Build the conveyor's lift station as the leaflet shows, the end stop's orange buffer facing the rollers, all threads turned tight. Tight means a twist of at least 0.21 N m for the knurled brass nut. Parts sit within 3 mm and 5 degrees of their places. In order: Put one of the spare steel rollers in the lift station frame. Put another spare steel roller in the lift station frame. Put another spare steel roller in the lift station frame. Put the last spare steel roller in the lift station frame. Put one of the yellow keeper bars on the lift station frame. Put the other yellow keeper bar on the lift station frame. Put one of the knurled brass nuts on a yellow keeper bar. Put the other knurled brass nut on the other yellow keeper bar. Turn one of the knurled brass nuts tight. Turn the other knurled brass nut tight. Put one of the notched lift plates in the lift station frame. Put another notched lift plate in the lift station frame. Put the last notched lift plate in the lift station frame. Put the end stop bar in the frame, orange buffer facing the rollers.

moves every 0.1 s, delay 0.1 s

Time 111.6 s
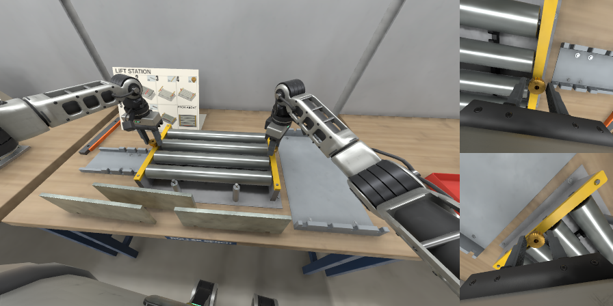C546 R540600352500600500450500413041e570560288 L426600361500600500400500506041e394539297 E511546

R500500500500447500500 L500500500500446500500
R500500500500447500500 L500500500500446500500
R500500500500447500500 L500500500500446500500
R500500500500447500500 L500500499500446500500e499498499
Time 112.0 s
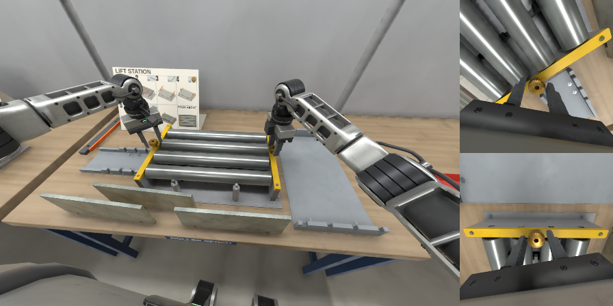C546 R540600352500600500526500403041e573557289 L426600361500600500426500433041e394539297 E511546

R500500500500447500500 L500500499500446499500
R500500500500447500500 L500500500500447499500
R500499501500447500500 L500500500500447500500
R500500500499447500500 L500500500500446500500
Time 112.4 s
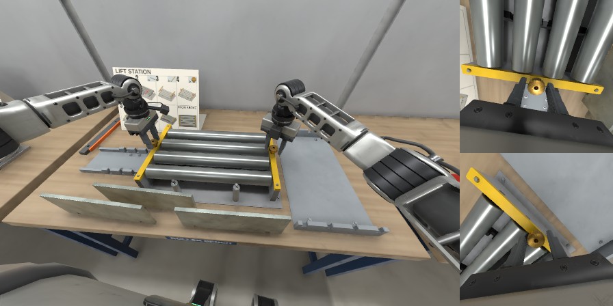C546 R540600352500600500587500450041e575554290 L426600361500600500496500400041e394540297 E511546

R500500500499447500500 L500500500500446500500
R500500500500447500500 L500500500500446500500
R500500500500447500500 L500500500500446500500
R500500500500447500500 L500500500500446500500
